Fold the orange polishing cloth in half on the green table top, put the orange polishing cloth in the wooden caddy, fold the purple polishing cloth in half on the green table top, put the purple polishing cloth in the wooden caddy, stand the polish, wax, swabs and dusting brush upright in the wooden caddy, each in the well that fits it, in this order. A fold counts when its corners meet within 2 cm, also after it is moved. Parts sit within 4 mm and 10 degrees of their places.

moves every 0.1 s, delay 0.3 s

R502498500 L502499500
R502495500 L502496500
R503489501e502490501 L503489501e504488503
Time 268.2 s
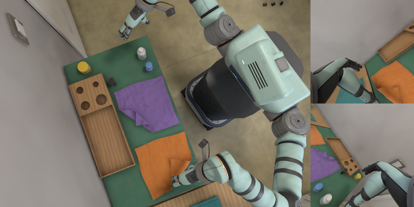C584 R482708338500600500417500444080t513490603i518589604m503590605e521710406 L524717213500600500583500556081t513510603i518411604m503410605e603701189

R504483501500500501500e506480503 L503482502500500501500e507477506
R505477502e508473504 L504475502e508472507
R504473502e505472501 L504473501e506472508
R502471500499500500500e501472499 L502472500e504473508
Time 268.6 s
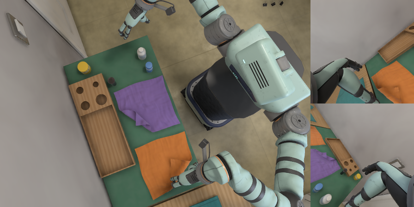C584 R482705338500600500417500444080t513490603i518589604m503590605e521708406 L524714213500600500583500556081t513510603i518411604m503410605e604699190

R500476498e501475499 L500477499e503476507
R500480499e501478500 L500480499499500500500e503479506
R501481499e501480500 L501481499e503481505
R502481500e500481500 L502482500e503482504
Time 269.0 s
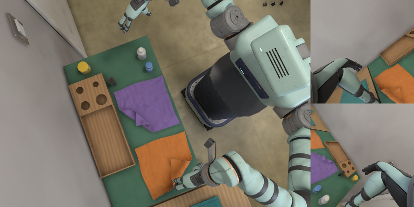C584 R484693339500600499417499444080t513490603i518589604m503590605e524696407 L526702213499600500583501556081t513510603i518411604m503410605e608685194

R502481500e501480501 L502483500e502482504
R501480499e500478500 L501480500e502480505
R501478499e500478499 L501479499e502479505
R501479499e499479498 L501479499e502480505
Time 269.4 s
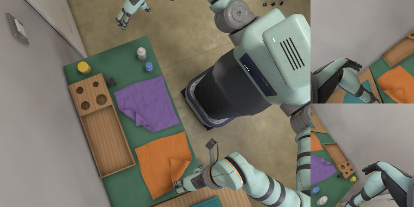C584 R483685339500600499417499444080t513490603i518589604m503590605e525687407 L525694213499600499583501556081t513510603i518411604m503410605e609676196

R501480499e499480498 L501481499501500500500e501481505
R500481499e499481498 L500483499e501482504
R500482499501500500500e498482498 L500483499e500482504
R500486499e500482500 L501486499e501483503
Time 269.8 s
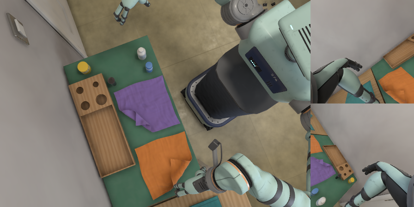C584 R483677339500600499417499444080t513490603i518589604m503590605e525677408 L525686213499600499583501556081t513510603i518411604m503410605e611666199

R501491499e500487501 L501492499500500500500e500489502
R501497499
hold
L500499499
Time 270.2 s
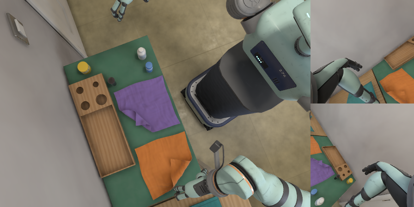C584 R482670339500600500417500444080t513490603i518589604m503590605e526669408 L525680213500600500583500556081t513510603i518411604m503410605e612658200

hold
hold
B502501498
B511504492
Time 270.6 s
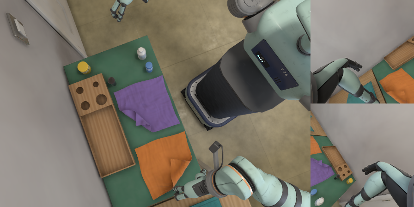C584 R482671338500600500417500444080t513490603i518589604m503590605e526668408 L524680212500600500583500556081t513510603i518411604m503410605e611657200

B524508483
B536512473
B546515466
B553517462
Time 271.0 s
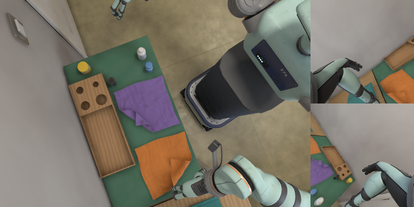C584 R482670340499600500416499446080t513490603i518589604m503590605e525668407 L522679213499600499584501554081t513510603i518411604m503410605e609657199

B555518461
B552517462
B545514467
B536511474
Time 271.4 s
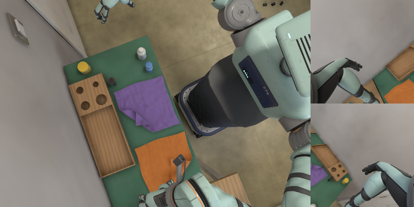C584 R469671335500600500411500455080t513490603i518589604m503590605e521668400 L495680205500600500589500545081t513510603i518411604m503410605e584657185

B523508483
B509503493
L506496503
hold
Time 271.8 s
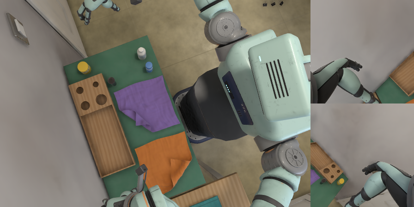C584 R459671334500600500407500463080t513490603i518589604m503590605e518668394 L473680202500600500593500537081t513510603i518411604m503410605e558657173

hold
hold
hold
hold
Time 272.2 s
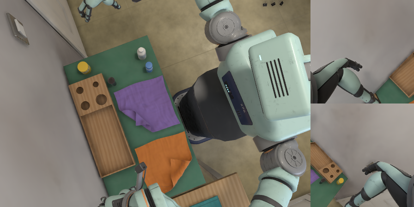C584 R460670336499600500407499464080t513490603i518589604m503590605e518667393 L474679204499600500593501536081t513510603i518411604m503410605e555657172

R503497499500500500500
hold
hold
hold
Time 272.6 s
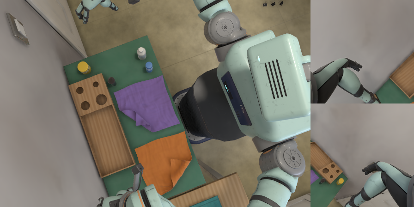C584 R458671334500600500407500464080t513490603i518589604m503590605e517668393 L472680203500600500593500536081t513510603i518411604m503410605e555657172

R500499499 Li499500500m500506500
Li498500500m500528495
Li496500500m501547477
Li496500500m501543464
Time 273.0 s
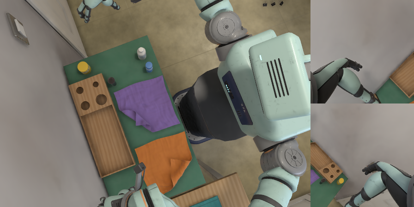C584 R459670335500600500407500464080t513490603i518589604m503590605e517668393 L473680203500600500593500536081t513510603i518411604m503411605e555657172

Lm503523467
Lm502507481
Lm500502492
Lm500501495
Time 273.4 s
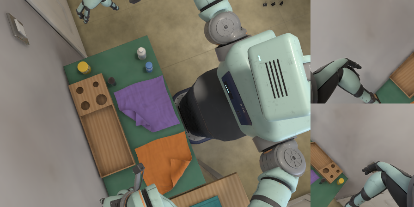C584 R459670335500600500407500464080t513490603i518589604m503590605e517668393 L472680203500600500593500536062t513510603i514411604m505460577e555657172

hold
Ri499500500m500494500
Ri497500500m500472495
Ri496500500m501453477
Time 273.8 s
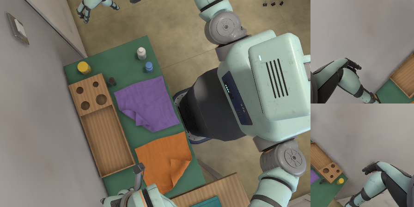C584 R459670335500600500407500464080t513490603i518589604m503590605e517668393 L473680203500600500593500536060t513511603i513412604m505463564e555657172

Ri496500500m502457464
Rm503476467
hold
Rm500498492
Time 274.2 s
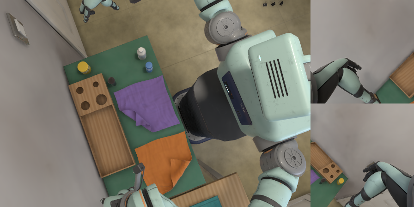C584 R459670335500600500407500464067t513490603i515589604m502551592e517668393 L473680203500600500593500536060t513511603i513412604m505464563e555657172

Rm500500495
R503500498t500502501i500497501 L503501500t500497501i500503501
R506506491500498500500t500508501i500492501 L507509501500503500500t500492501i500509501
R510514483500496500500t500512501i500488501 L513519502500506500500t500489501i500512501
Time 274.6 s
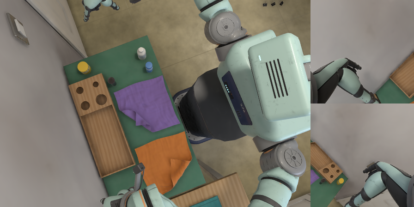C584 R459670335500600500407500464060t513489603i513588604m505536565e517668393 L473680203500600500593500536060t513511603i513412604m505464563e555657172

R514524474500493500500t500512501i500490500 L519530502500509500500t500488501i500510500
R518530466500491500500 L523539503500511500500t500489500
R519532463500491500500t500505499i500494499 L525543504501513500500t500489500i500506499
R519533464500491500500t500503498i500492499 L525543505501513500500t500490500i500509500
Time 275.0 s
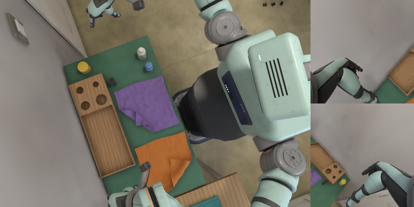C584 R462676330500600500408500460047t513497604i513577607m505537563e517668393 L476686204500600500595501530045t513501605i513424607m505464563e557659169

R519534464499490500500t500507499i500496500 L526543505501513499500t500490500i500511500
R518534465499490500500t500501500 L526543505500514499500t500502500i499500500
R518534465500491499500t500509500i501489499m500500499 L525543506500514499500t500490498i500511498m500500499
R519534464500491499500t500501500i500498500 L525544506501513499500t500501500i500504500m500499500
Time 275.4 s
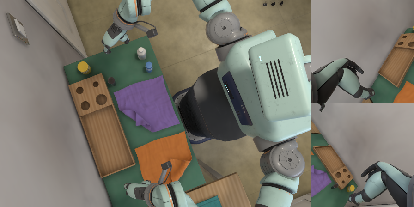C584 R469691314500600501415500448034t513506605i513568605m505537563e514670392 L486706206499600500599501512028t513489605i513433606m505464563e564669160

R519533464499490500500t500504500 L525544505501513500500t500496500m500499500
R519533464499490500500i499504500 L525543505500513500500t500491498i501509498m500500499
R519533465500491500500 L525543505500513500500t502477494i503522493m500500497
R519534465500491500500m500500501 L525543505500513500500t499500500i500498500m500500501
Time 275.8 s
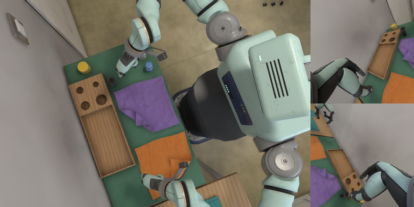C584 R477707298500600501423501436026t513511605i513563605m505537562e504676386 L497726208500600500600500491020t513484604i513440605m505463562e572680154

R518534464499490500500 L525543506500513499500t499507502m500500501
R518534464499490500500 L525544506500513499500
R518534465500491500500 L524544506501513500500t500505501i499495501m500500501
R519533466500491501500 L522543505501511500500
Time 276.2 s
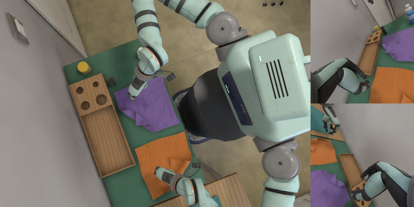C584 R485722282500600501433501425026t513513605i512566605m505537562e492686375 L508746211500600500596500471005t513474603i514449604m505463561e580690150

R519533465499491501500 L517542504500508500500
R518534465499491500500 L511538503500505500500
R517535467499491500500 L506531502500503500500
R516536469499492500500 L502521501
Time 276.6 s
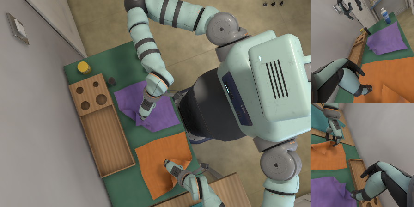C584 R492738266500600501445501417026t513513605i512566605m505537563e484700358 L518766213500600501589500454018t512482605i513440605m505463563e586701149

R514536472500494500500 L501510501
R512536477500495500500
R509537482
R506537486
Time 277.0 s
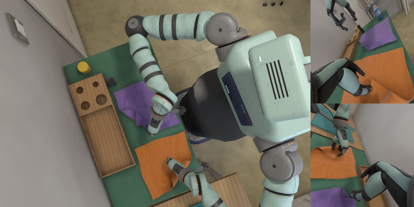C584 R500754251500600501456501410026t513513605i512566605m505537563e483715343 L520778213500600501587500451018t512482605i513440606m505463563e587710150

R504530490
R502521493
R501511497
hold
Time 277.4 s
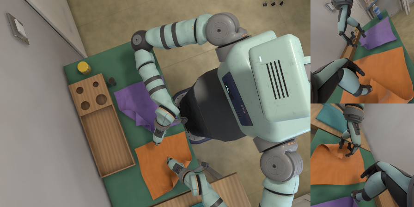C584 R503771242500600501459501409026t513513605i512566605m505537563e487727334 L520779213500600500587500451018t512482605i513440606m505463563e587711150

hold
hold
hold
hold
R500497502 L501498502
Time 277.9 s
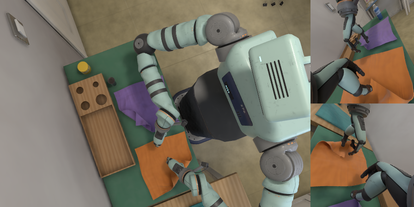C584 R504775241500600500459501409026t513513605i512566605m505537563e489732333 L520779213500600500587500451018t512482605i513440606m505463563e587711150

L501497502
hold
hold
L500499501
L500500501
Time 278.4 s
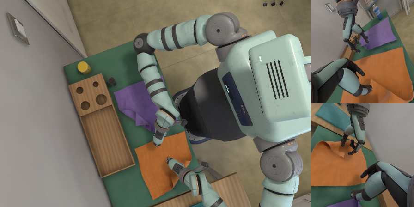C584 R504775241500600500459501409026t513513605i512566605m505537563e489731333 L520778213500600500587500451018t512482605i513440606m505463563e587711150

L499506502500503500500
L498512503499506500500
L498516502499506500500
L498517501500504500500
L499516501500502500500
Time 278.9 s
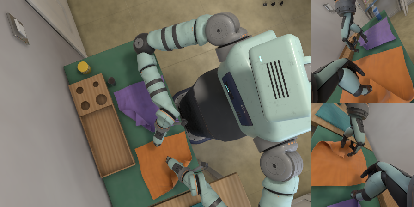C584 R504775241500600500459501409026t513513605i512566605m505537563e489731333 L519780214500600500586500448018t512482605i513440606m505463563e586711150

L500513501
L501507501
hold
hold
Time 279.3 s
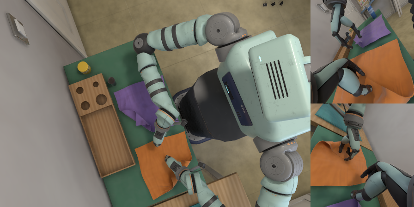C584 R503775241500600500459501409026t513513605i512566605m505537563e489731333 L518788214500600500583500444018t512482605i513440606m505463563e584715152

hold
L502503500
Lt501497500i500503500
L503504500t501495500i500506500
L503504499
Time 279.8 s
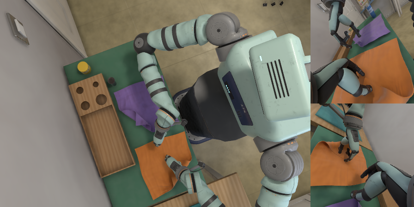C584 R504775241500600500459500409026t513513605i512566605m505537563e489731333 L518789214500600500583500444018t512482604i513439605m505463563e584716152

L504504498t501495500i501502499
L504504498500500500500t501495500
L504504498t501495500
Li500501500
L503504499t501497500i500499500
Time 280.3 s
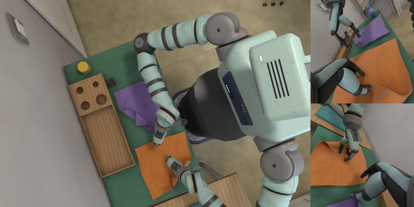C584 R504775241500600500459500409026t513513605i512566605m505537563e489731333 L519789214500600500583500444016t512479604i512438606m505463563e585716152

L503503499
L503503499t501498500
L503503499t501498500i500499500
L503503499t501498501
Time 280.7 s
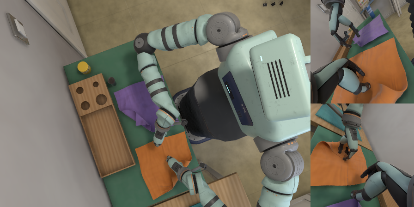C584 R504775241500600500459500409026t513513605i512566605m505537563e489731333 L520789213500600500583500444010t512474604i513439605m505463563e586716151

L503503499
L502502499t501498501i500499500
L502501500t501498500
L501501500t501498500
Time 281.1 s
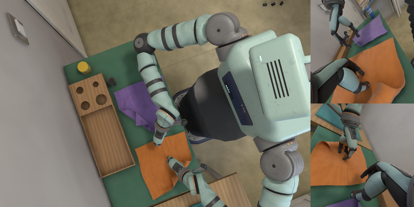C584 R504775241500600500459500409026t513513605i512566605m505537563e489731333 L521789212500600500582500443009t512471604i513436605m505463563e587715151

Lt501498500
hold
R501499501 L501500501t501497500
L501496501
L502491500e499491498
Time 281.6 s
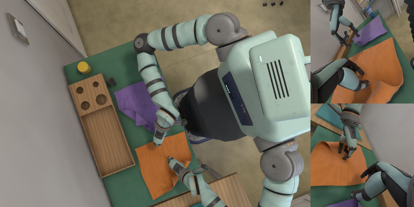C584 R504775241500600500459500409026t513513605i512566605m505537563e489731333 L521789212500600500583500444006t512468604i513435605m505463563e587715151

L502488500t500497500
L502488500
L502492501t500497500
Lt500497500
